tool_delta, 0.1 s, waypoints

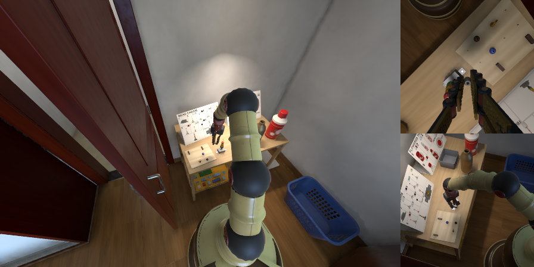R 124 831 672, -1 100 0, -94 -1 35, 13. Camera 1001, 0 74 68, 100 0 0

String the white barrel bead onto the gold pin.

R462466462500500521488
